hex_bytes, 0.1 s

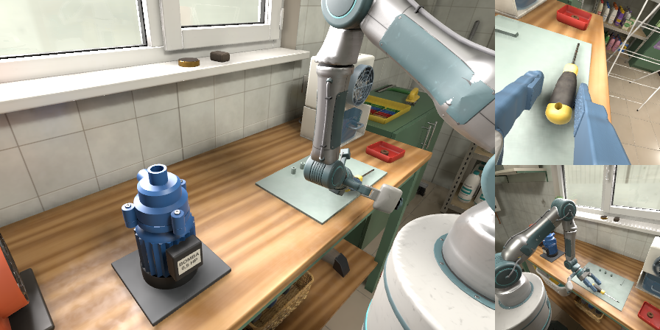R 354 508 771, 62 53 58, 68 1 -74, 50. Base. Camera 539, 2 50 86, 100 -3 0

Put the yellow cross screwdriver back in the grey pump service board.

85580B77E800800800709800800800
